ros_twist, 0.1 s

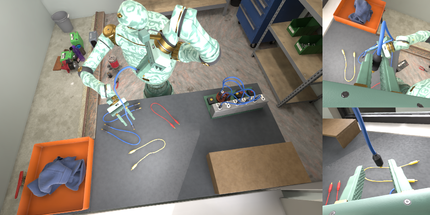R 557 125 221, 41 82 -39, 89 -45 0, 42. L 473 229 589, 41 -57 -71, -81 -59 0, 14. Base. Camera 771 471 1028, -39 -24 -89, -39 92 -7

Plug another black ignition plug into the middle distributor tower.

right_twist: {linear: {x: 0.000, y: 0.000, z: 0.000}, angular: {x: 0.00, y: 0.00, z: 0.00}}
right_gripper: {position: 0.042}
left_twist: {linear: {x: 0.000, y: 0.000, z: 0.000}, angular: {x: 0.00, y: 0.00, z: 0.00}}
left_gripper: {position: 0.000}
cmd_vel: {linear: {x: 0.000, y: 0.000}, angular: {z: 0.00}}
